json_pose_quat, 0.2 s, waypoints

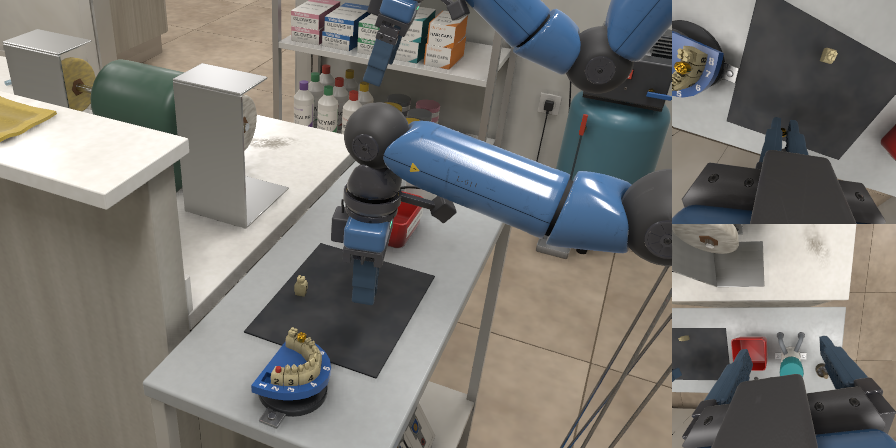R 558 -223 233, 25 0 -97, 0 -100 0, 94. L 493 142 59, 1 0 -100, 4 -100 0, 10. Base. Camera 364 870 632, 19 -82 -54, -97 -25 4
{"right": {"position": [0.558, -0.223, 0.233], "rotation": [0.001, 0.992, 0.001, 0.126], "gripper": 0.094}, "left": {"position": [0.493, 0.142, 0.059], "rotation": [0.000, -1.000, -0.021, -0.003], "gripper": 0.010}, "base": [0.000, 0.000, 0.000]}

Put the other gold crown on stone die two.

{"right": {"position": [0.558, -0.222, 0.232]}, "left": {"position": [0.532, 0.237, 0.089], "rotation": [-0.001, -1.000, -0.026, 0.002], "gripper": 0.008}, "base": [0.001, 0.000, 0.000]}
